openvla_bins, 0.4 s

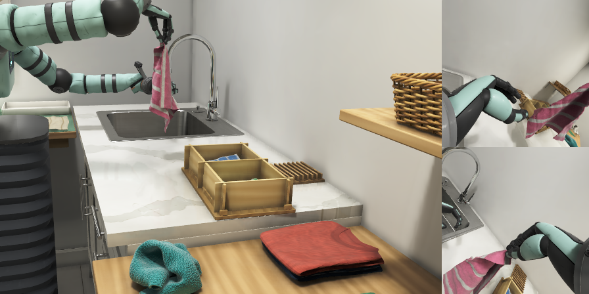R -171 -321 1435, 14 92 37, 85 -30 43, 0, tips 14 34 106, 19 44 106, 4 40 106. L -194 -200 1656, 12 33 -94, -99 -1 -13, 24, tips 13 -21 105, 18 -57 105, 3 -58 105. Base. Camera 443, 3 -96 -27

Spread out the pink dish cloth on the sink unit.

128 128 128 128 128 128 0 128 128 128 128 128 128 128 128 128 118 146 91 123 157 135 77 128 128 128 128 128 128 128 128 128 128 128 128
